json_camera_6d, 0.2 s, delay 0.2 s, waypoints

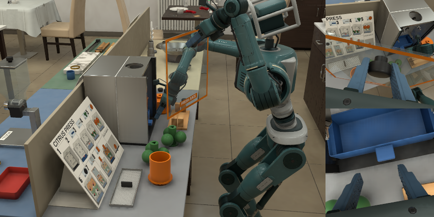R -23 24 1921, -46 78 42, 12 -41 90, 61. L 106 -231 1375, -60 43 68, 60 -33 73, 35. Base. Camera 1685, -1 -91 -41
{"right": {"position": [-0.023, 0.024, 1.921], "rotation": [-0.879, -0.468, -0.092, 0.123, -0.409, 0.904], "gripper": 0.061}, "left": {"position": [0.106, -0.231, 1.375], "rotation": [-0.538, -0.841, 0.057, 0.596, -0.331, 0.732], "gripper": 0.035}, "base": [0.000, 0.000, 0.000]}

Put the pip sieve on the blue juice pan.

{"right": {"position": [0.036, 0.004, 1.857], "rotation": [-0.876, -0.473, -0.091, 0.127, -0.409, 0.903], "gripper": 0.061}, "left": {"position": [0.107, -0.233, 1.374], "rotation": [-0.535, -0.843, 0.054, 0.596, -0.331, 0.732], "gripper": 0.000}, "base": [0.000, 0.000, 0.000]}
